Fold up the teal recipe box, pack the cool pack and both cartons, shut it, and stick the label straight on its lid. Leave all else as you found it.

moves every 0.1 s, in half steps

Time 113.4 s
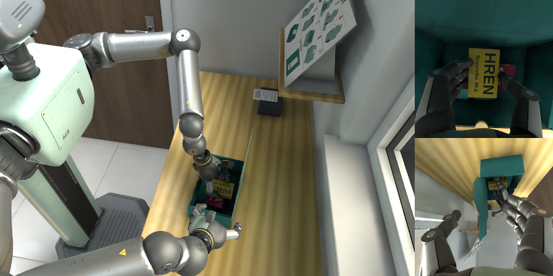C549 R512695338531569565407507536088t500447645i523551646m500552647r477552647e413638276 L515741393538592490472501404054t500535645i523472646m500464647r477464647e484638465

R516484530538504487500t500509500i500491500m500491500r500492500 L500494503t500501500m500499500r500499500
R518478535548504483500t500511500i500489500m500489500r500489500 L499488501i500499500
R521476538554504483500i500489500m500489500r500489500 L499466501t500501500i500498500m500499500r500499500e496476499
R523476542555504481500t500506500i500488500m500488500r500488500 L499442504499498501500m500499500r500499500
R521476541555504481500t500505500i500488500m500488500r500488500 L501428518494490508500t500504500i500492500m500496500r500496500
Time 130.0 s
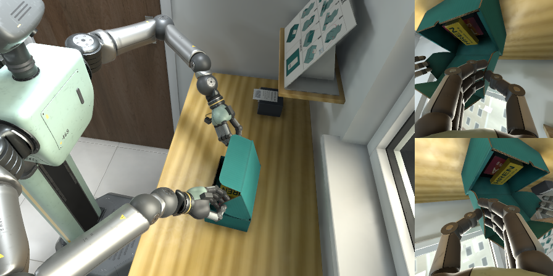C549 R515712360569564534472481594000t500489644i523499644m500504648r477506646e418651278 L530713423546564438569517570000t500509644i523497644m500494647r477496646e457661531

R489514531523530506500 L476518473483472517500
R492514528524530504500 L479516476483470514500
R496512524520528503500m500492496r500491497 L484514484484472513500t500490496m500512495
R497512523516522501500 L489514489486480509500
R499512518511514500500t500511496r500488495 L491514492492488506500
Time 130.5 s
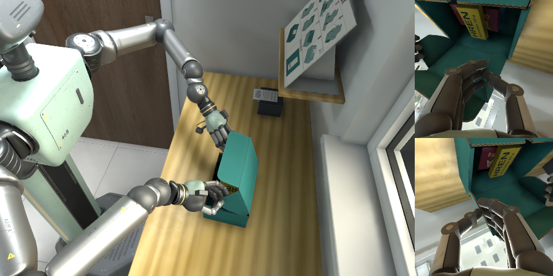C549 R514712365577559525497464593000t500489644i523499644m500505648r477511648e422655280 L527713418557558441547535581000t500507644i523497644m500490648r477495646e457664530

hold
L493514496499500504500
Rm500493497r500486494 Lt500491496m500514494
hold
hold
R507506504483476497500t500505498m500496498r500493497 L500508503493492496500t500496498m500507497r500503499e493504507
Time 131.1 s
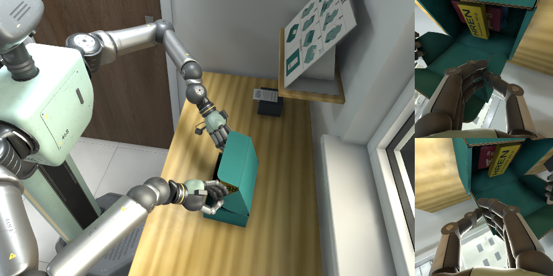C549 R514712365577558525498463593000t500489644i523499644m500505648r477512648e422655281 L527713417558557442545537581000t500507644i523497644m500490648r477495646e457665530

R514500503466458492500t500499500m500499500r500500501 L506500506484486490500t500499500m500500501r500501500
R521500504482476496500m500501500r500502501 L513500510492494494500t500501500i500499500m500499500r500500499
R527504510504502504500i500501500 L517500508503506503500t500501500r500500499
R527506513518520507500t500499500i500502500m500501499r500503500 L525502506507508507500t500502500i500498500m500500499r500500499
R525506514521526507500t500498500i500503500r500503500e531508523 L530506501509506508500t500502500i500498500m500499499r500499500
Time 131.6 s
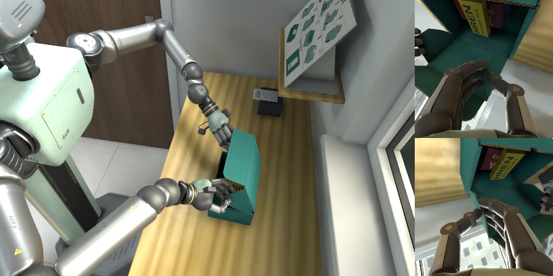C549 R520713367575560529487471595001t500488644i523499644m500507648r477512648e425654283 L531713419560554441544539581002t500508644i523497644m500488649r477493646e457665531

R523504511520524503500t500494500i500506500m500505499r500505499e526506520 L528510497504504507500t500506500i500494500m500495499r500495500
R517504508514520500500t500492500i500512501m500508499r500503499e520508517 L523508497501502504500t500510501i500492502m500494499r500491500
R507502504508512500500t500492501i500512502m500508500e510512510 L510504499t500511501i500492502m500497499r500493500
Rt500493501i500510502r500500499 Lt500510501i500494502
Lt500507501i500496501m500501499
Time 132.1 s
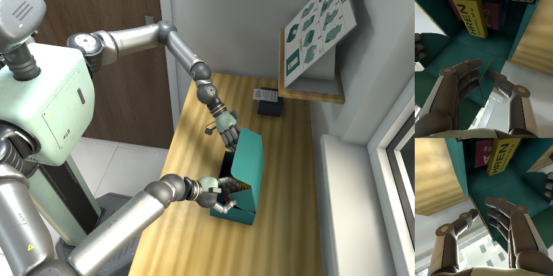C549 R524714369578558524501460592017t500480644i523511645m500514647r477516647e429656286 L536715419557558441544539581015t500517644i523488646m500484647r477486646e459665528

Ri500503501m500501500
Lm500501500
Rt500501501 Lt500500501
R499500499 L500500497
R499500499t500502500 L501500499t500498500
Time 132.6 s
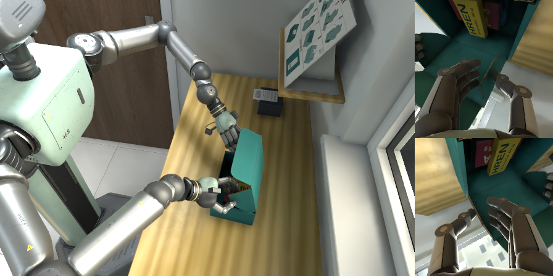C549 R524714369578558524501461592021t500477646i523515646m500515647r477515646e429656286 L537715419557558442544538581019t500522645i523486646m500485647r477485646e460665528

Rt500503499 Lt500497500
Lt500497500
Rt500503499 Lt500497500
Rt500503500 Lt500497500
Rt500503500 Lt500497500
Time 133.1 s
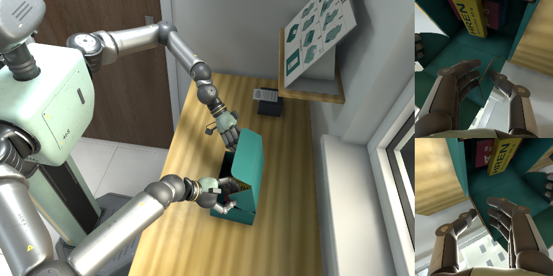C549 R524714368578558524501461592019t500479645i523515646m500515647r477515646e429656286 L537715419557558442544538581016t500519646i523486646m500485647r477485646e460665528

Rt500503500 Lt500497499
Lt500497499
Rt500503499
Rm500499499 Lt500497499m500501500
R500498503t500501499i500497500m500496499r500497500 L496498499500498500500t500499500i500503500m500504500r500503500
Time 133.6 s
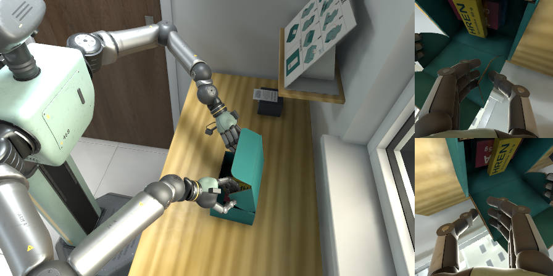C549 R524714369578558524501461592017t500480645i523515646m500515646r477515646e429656286 L537715419557558442544538581014t500518645i523486646m500485647r477485646e460665528

R500498508i500496500m500495500r500496500 L497498500497496500500i500505500m500505500r500504500
R501498513500502497500i500495500r500496500 L499500501496496499500m500506500r500504500
R503500514t500500501i500495500m500496500r500496500 L497500503496496499500i500505500m500506500r500505500
R500500514t500499500i500495500m500495500r500496500 L497502503496494499500i500505500m500506499r500505500
R501498513i500495500m500495500r500496500 L497502503496494499500i500505500r500505500
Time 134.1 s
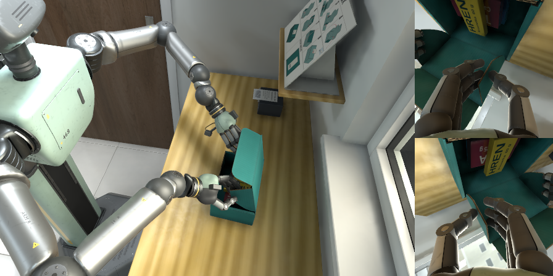C549 R525714372579557523501461592012t500479645i523508647m500508647r477510646e431657288 L537716419560555442540541582006t500518645i523493647m500494647r477491647e459666529

R501500510501500499500i500495500m500495500r500496500 Li500504500m500503500r500505500
Ri500497500r500495500 Lt500497499i500500499m500501500r500500499
Rt500502500i500500499m500500499r500501500 Lt500493497i500501499m500502499r500501499
Rt500506498i500499499m500499499r500499499 L499498499m500501499r500500499
Rr500500499 Lt500493498i500502500m500502499r500501500
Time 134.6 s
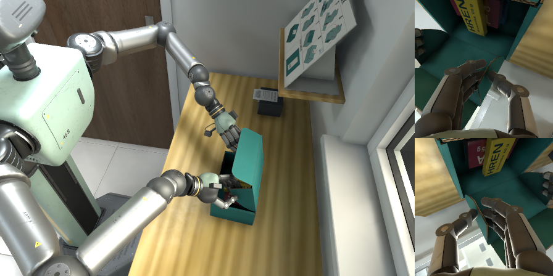C549 R525714373579557524501460592007t500480644i523504646m500505646r477507646e432657288 L537716420561555443540541582002t500515644i523495646m500495646r477494646e458666529

Rm500498500 Li500502499m500503499
Rt500504499i500499500m500499500 Lt500493498r500502499
Li500502499m500505498r500503498
Rr500499500 Lt500492497r500504498
Ri500499500m500499500 Lt500492497i500502500m500506498
Lt500491496m500506497
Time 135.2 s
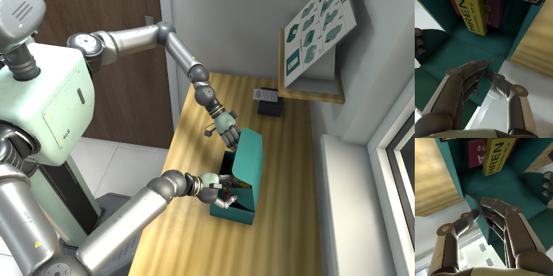C549 R525714373579557524501460592003t500483644i523503646m500503646r477505646e432658288 L537716420561555443540541582001t500514644i523498645m500495646r477494645e458666529

R497498500499500499500 L497500500t500490496i500502499m500507497r500505498
R494502500499500496500t500503500 L494504500500500497500i500502499m500508497
R489508503497498492500t500504499i500499499m500498499r500499499 L492510503500502492500t500490496r500506498
R483516503494496483500t500505498i500498499r500498499 L486518506497504483500
R480520503491496477500t500506498m500497498 L483524509496504476500m500509496
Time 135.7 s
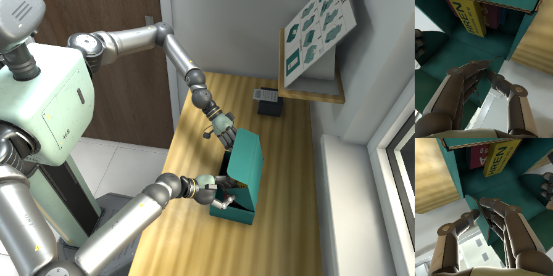C549 R523717373583550523496463593002t500484644i523502645m500503646r477505645e430660287 L535718420564549441545538580000t500513644i523500644m500495647r477495646e456668531

R479524501490496476500i500498500r500498500 L483528509496504473500
R480526500490496473500t500506498m500496499r500497500e490530499 L484530510497504472500
R482532499487494470500t500507497i500498499r500497499 L486534511499504467500
R482536499486494469500t500508497i500498499m500494498r500496498 L489538511499504465500
R482538496484494468500t500508497i500497499r500495498 L489540511497504463500
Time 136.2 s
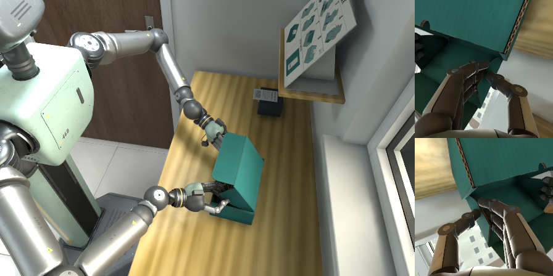C549 R519724373592533523485476596000t500485643i523500644m500503646r477504645e428670288 L532725422572530437557527578000t500512644i523500644m500495647r477495646e449677533

R486530494486496472500t500509497m500493497 L492532511499504467500
R492516497491498483500 L493518507
Rr500494498 L497506503500500494500
hold
Ri500498500 L497500500
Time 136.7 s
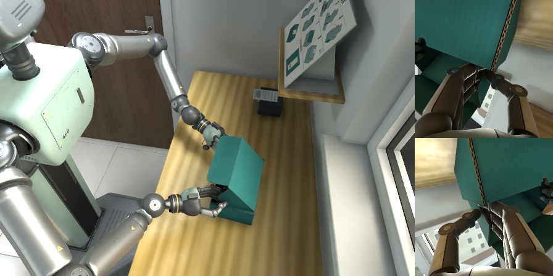C549 R517727372595522522481485597000t500486643i523498644m500503646r477504646e428677291 L531729424574519436562518577000t500512644i523500644m500495646r477495646e448682532

R496498499m500492497 L494500500
R489498500 L489500500
R480498500 L479500501
R469498500e497502497 L467500501
R459498502e492508494 L459500502e492496509
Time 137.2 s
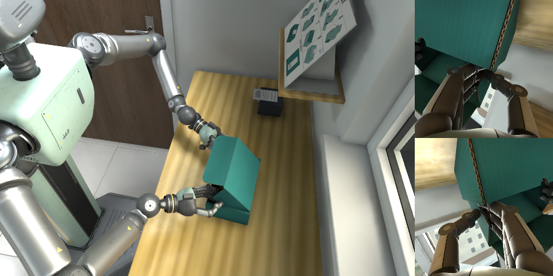C549 R512727372595522522481485597000t500485644i523497645m500502646r477504646e428677290 L526729424574519436561518577000t500512644i523500644m500495646r477494646e446682533

R458498503e477524492 L456500502
R463498503e473528490 L459500502
R472498500 L467502501
R482498501 L480500500
hold
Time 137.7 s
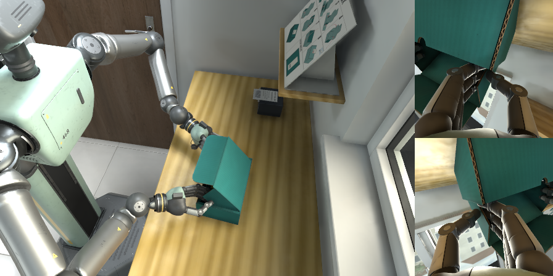C549 R505727373595522522481485597000t500485644i523497645m500502646r477504646e423682289 L518729425574519436561518577000t500512644i523500644m500495646r477494646e444681535

R497498500 Lt500492497i500501500m500510496r500507497
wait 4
R497498500
R497496500
hold
hold
Rt500509497i500499499m500492496r500493497 L496500499t500492497m500508496r500506497
Lt500497499m500503498r500503499
R497498500 L494498497t500501500m500499500r500499500
L492496497i500499500
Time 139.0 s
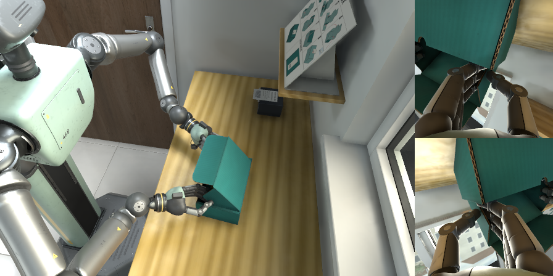C549 R505727373595522522481485597000t500485644i523496644m500502646r477504646e423682288 L518729425574519436561518577001t500514644i523501644m500495647r477494646e444681535

L482494501t500501500i500498500r500499500
L470490507m500499500r500499500
L455484511t500502500i500497500m500498500r500498500
L448480519500500500500t500506500i500492501m500493500r500493500
L465484535503508506500t500511500i500483502m500486500r500488500
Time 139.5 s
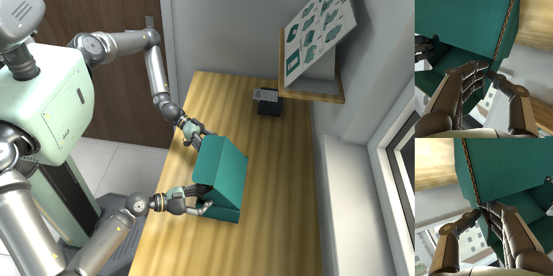C549 R505727373595522522481485597000t500486644i523496644m500502646r477503646e423682288 L509726427574520436561518577007t500517645i523497644m500492647r477491646e439679539

L492486551506518511500t500515499i500483502m500484500r500486500
L513490564509526517500t500514500i500482502m500485500r500486501
L524492572511530520500t500512500i500484501m500487500r500487501
L528490573513532521500t500511500i500485500m500488500r500487500
L530486566514530520500t500511500i500486500m500488500r500488500
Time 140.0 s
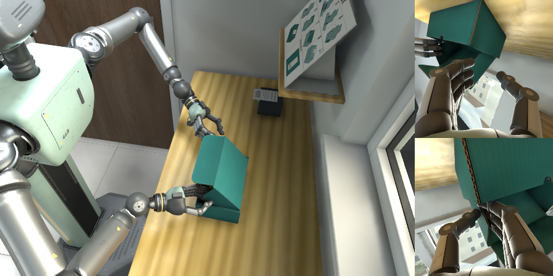C549 R505727373595522522481485597000t500485644i523496644m500502646r477503646e423682288 L512724444554535423574523563045t500535645i523472647m500471647r477471647e429660549

L527474547520528514500t500512500i500487500m500488500r500488500
L523460523527526507500t500512500i500488500m500488500r500488500
L517450500531522500500t500513500i500488500m500488500r500488500
L513446487534518497500t500512500i500488500m500488500r500488500
L511444483535518496500t500508500
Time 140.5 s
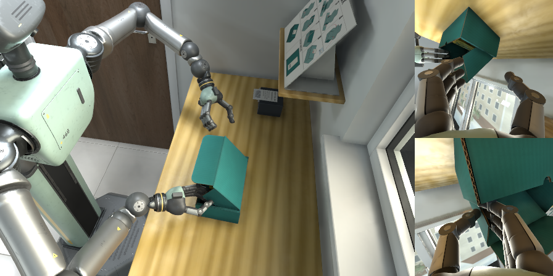C549 R505727373595522522481485597000t500486644i523496644m500502646r477503646e423682288 L518714450535556425586514550080t500551645i523454647m500454647r477454647e432656548

L511446483534520494500t500504500
L508450477533520496500t500501500e564486467
L508454472533522496500t500499500
L506460460530526496500t500498500
L501470448524528499500
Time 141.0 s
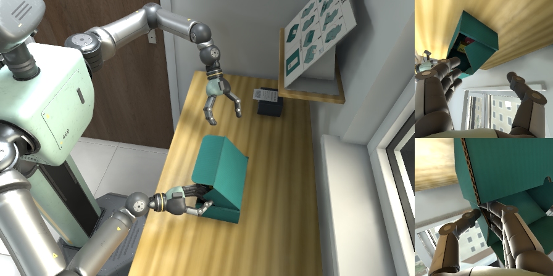C549 R505727373595522522481485597000t500486644i523496644m500502646r477503646e423682289 L520702444525573437594498535087t500554645i523449647m500449647r477449647e449652539

L496484436520532500500
L493494428517534503500
L490498422514534503500
L490500422514536503500
L489500424513536504500e562468412
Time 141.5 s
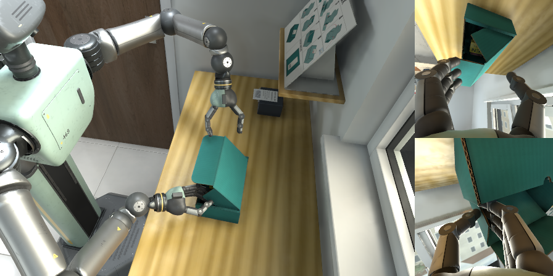C549 R505727373595522522481485597000t500486644i523496644m500502646r477503646e423682289 L519700424504584446600496500086t500553645i523449647m500449647r477449647e469648519

L488500421513534504500e554452409
L489504424514532506500e548446398
L490510431516528513500e541442388
L491518446518520521500e532444380
L493526459521510527500e524450371
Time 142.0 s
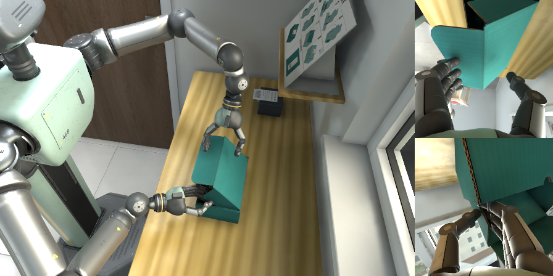C549 R505727373595522522481485597000t500486644i523496644m500502646r477503646e423682289 L516703406480590460596509473086t500553645i523449647m500449647r477449647e480634491

L494530469523504528500e514460367
L494528475521502527500e505474364
L494522483517502523500e498488380
L496516487511500514500e496500405
L497506494506500506500i500501500e497506446
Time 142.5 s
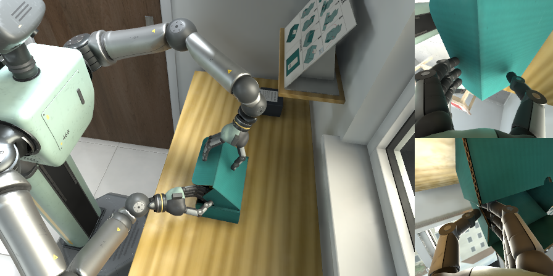C549 R505727373595522522481485597000t500486644i523496644m500502646r477504646e423682289 L515709400459588476590535474086t500553645i523448647m500449647r477449647e482627460

L497502500501500501500e499504479
Li500502500
hold
L496500501
hold
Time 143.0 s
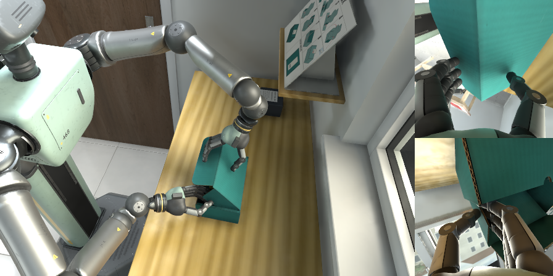C549 R505727373595522522481485597000t500485644i523496644m500502646r477504646e423682288 L515709399458588477590536475086t500553645i523448646m500449647r477449647e481627458

Rt500504499m500496498r500497499 L494500503500498500500
R497496503t500501500m500499500r500499500 L492498503500494503500i500502501
R496496504t500499500i500501500m500501500r500501500 L489496503500492503500e501498513
R496496504 L487496501500492503500e500494517
R496496504t500499499i500502500m500501499r500501499 L489496503i500501500
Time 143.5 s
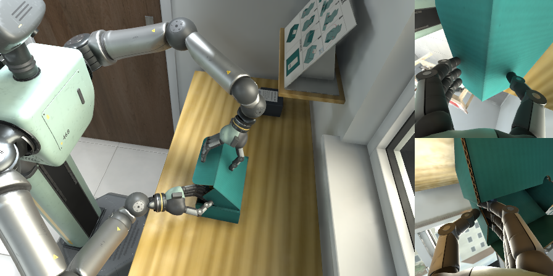C549 R505727373595522522481485597003t500483644i523497644m500503647r477505646e423682289 L513709399458587475590538480086t500553645i523450647m500449647r477449647e482627461

R494496503i500502500m500501499r500502499 L493498501500498500500
R493494504t500495500i500506501m500505500r500505500 L497498500500498500500
R489494506t500490500i500515502m500512501r500513501
R476492507t500485500i500522502m500516500r500516501
R455490509t500489500i500519502m500515500 Li500500499
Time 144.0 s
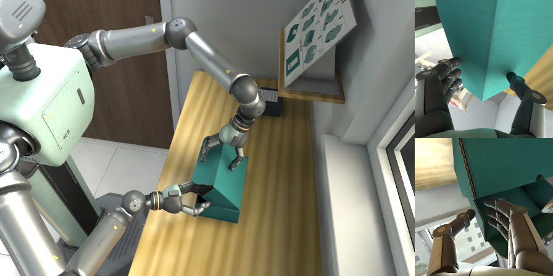C549 R501725374595522522481485597026t500472644i523513645m500515646r477518646e422683288 L513709399458587475590538481086t500553645i523450647m500449647r477449647e482627462

R442488510t500495500i500513501m500510500
R443488511t500500501e473532499 Li500499500
R460492509t500503500e475528497 L497498503
R482496504500500500500r500501500e486514497
Rt500504500
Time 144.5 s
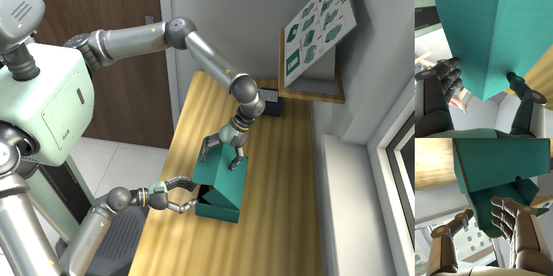C549 R491724376595522522481484597034t500471645i523522646m500523646r477523647e416690288 L513709399458587475590538481086t500553645i523449646m500449647r477449647e482626462

hold
Rt500503500
hold
Lt500499500
R499498504 L493500504
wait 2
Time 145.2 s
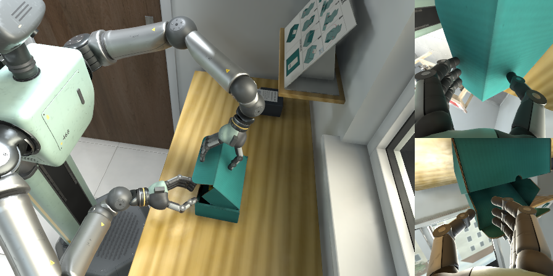C549 R491724376595522523481484597031t500475645i523522646m500523646r477523647e416690288 L513709400458587475590538481086t500553645i523448647m500449647r477449647e482627463

hold
R496496476500488506500t500498500i500503500m500503500r500503500 Li500501500
R494494446500478514500
R491494426500472520500r500502500
R488496421501470524500
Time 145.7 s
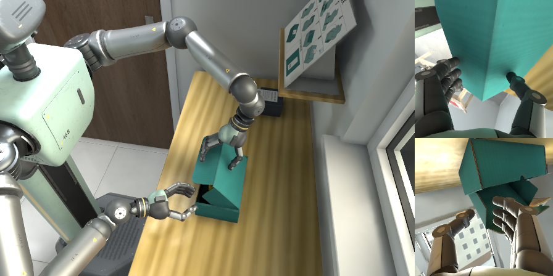C549 R491723367589529535469483594035t500473645i523525646m500525646r477525647e406672275 L513709400458587475590538481086t500553645i523448646m500449647r477449647e482627463

R497498418506470528500
R517502421511476537500
R538504433520486542500
R561506456524502544500
R575508479527512544500
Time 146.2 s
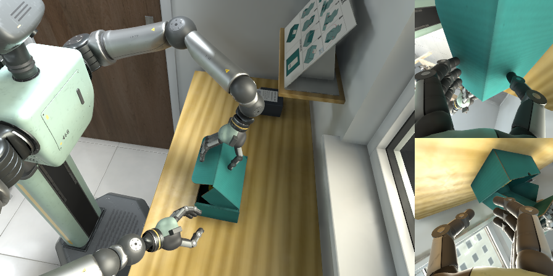C549 R497724349570548553465458584035t500473645i523525646m500526646r477525647e394654268 L512709400458587475590538481086t500553645i523449646m500449647r477449647e482627463

R581506490530516541500
R582508491530516541500 Lt500499500
R583512496528514542500 Li500502501
R589516504526508542500 Lt500499500
R595520521520498540500
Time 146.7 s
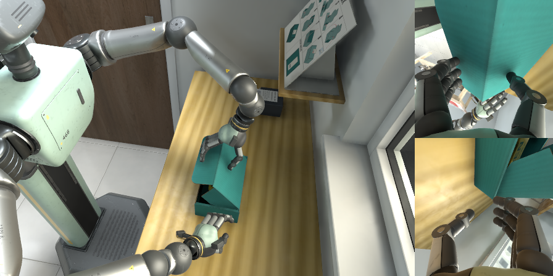C549 R520728347555558560497429571035t500473645i523525646m500526646r477525647e416654277 L512709400458587475590538481086t500553645i523448647m500449647r477449647e482626463

R593524534513488535500
R581528544509484528500
R568526551504482521500 Li500502500
R555528555501482516500
R538530564501488510500
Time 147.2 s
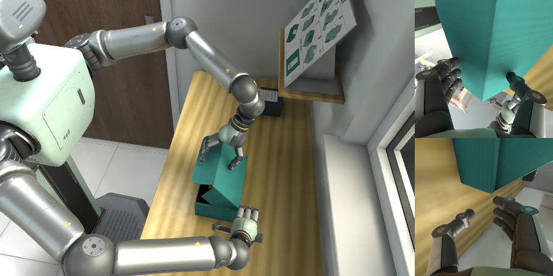C549 R540735358531563571505424565035t500473645i523525646m500526646r477525647e445659303 L513709400458587475590538481085t500552645i523448647m500449647r477449647e482626463

R521532569501494504500
R509530562 Li500502499
R504522549
R501512527
hold
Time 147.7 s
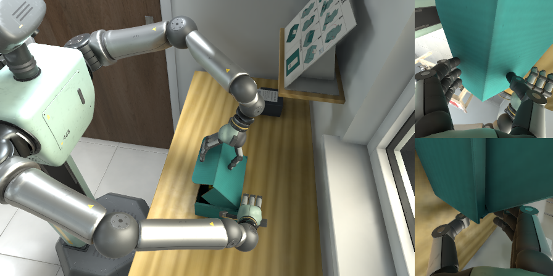C549 R545743373525563573505424564035t500473645i523525646m500526646r477525647e451666316 L512709400458587475590538481086t500553645i523449646m500449647r477449647e482626463

hold
hold
Li500501501
Lt500500501
R496498499
hold
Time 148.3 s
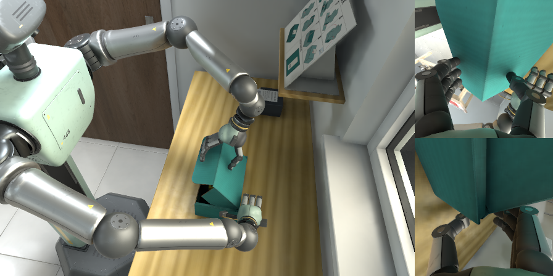C549 R545743373526563573505424565035t500473645i523525646m500526646r477525647e451666316 L513709400458587475590538481086t500553645i523449647m500449647r477449647e482626463

Li500501500
Lt500500499
hold
R496496501 L496502501499500496500t500498500i500500499m500501500r500501500
R492496503 L492510503497500483500t500495500m500505500r500505500
R487496504 L490516504496500467500t500491500m500508500r500508500
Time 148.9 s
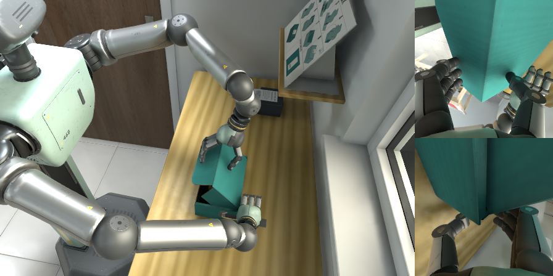C549 R544743373525563573505424565035t500473645i523525646m500526646r477525647e450665315 L512710400466590474593530480081t500550645i523448646m500452647r477452647e482627468

R483494506 L490518504494500460500t500501500i500500501m500511500r500511500
R484494504 L492516503494500460500m500512500r500511500
L494514500496500465500t500501500i500504501m500499500r500499500
L499512499497500469500t500496500i500505500m500498500r500497500
L499510499497500472500t500492500i500507500m500500499r500498500
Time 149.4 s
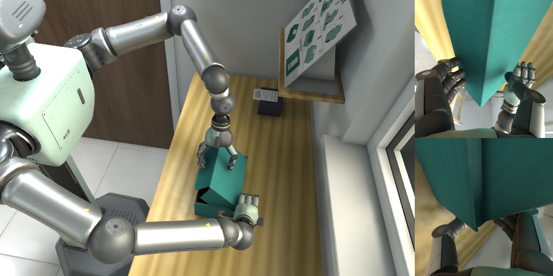C549 R542742374526563573505424565035t500473645i523525646m500526646r477525647e449665313 L512715400496596471598498479074t500549645i523450647m500457647r477458647e480628485

Ri500501501 L499510499497500475500m500502500
L500510500497500475500t500495500i500506500m500503500r500502500
L501512501497500472500t500496499i500506500m500503500r500503499
L501510501497500475500t500496499i500506500m500504500r500504499
L500508500497500480500t500496500i500506500m500504500r500504500
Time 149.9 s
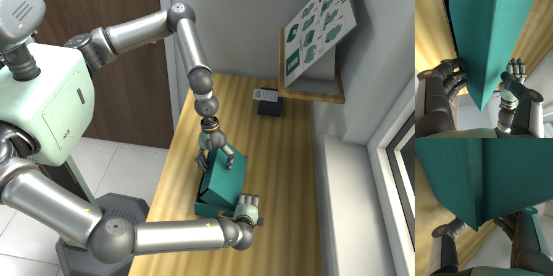C549 R542742374526563573505424565035t500473645i523526647m500526646r477525647e449665313 L512717400516594469595476479064t500542645i523455646m500460646r477461646e479629491

L496510501500500483500t500496500i500506500m500505500r500504500e500500503
L492516503501498482500t500496500i500506500r500504500e501502499
L486524503501498473500t500496500i500506500m500504500r500504500e503508497
Ri500500499 L482530504501496467500t500496500i500505500m500504500r500504500e506514492
L482532504501496465500t500496500i500505500m500504500e508516483
